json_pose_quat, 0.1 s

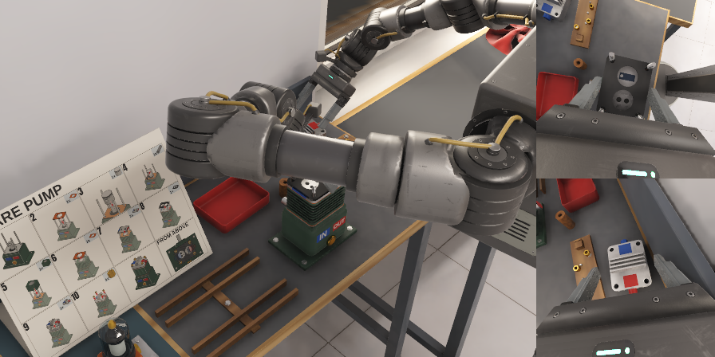R 671 -253 67, 22 68 -70, 95 -31 0, 94. L 452 50 189, -8 -50 -86, -99 16 0, 81. Camera -101 934 1128, 45 -59 -67, -79 -61 0
{"right": {"position": [0.671, -0.253, 0.067], "rotation": [0.226, -0.746, -0.544, -0.312], "gripper": 0.094}, "left": {"position": [0.452, 0.050, 0.189], "rotation": [0.199, 0.626, -0.735, 0.168], "gripper": 0.081}}

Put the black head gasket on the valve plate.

{"left": {"position": [0.452, 0.051, 0.189], "gripper": 0.094}}
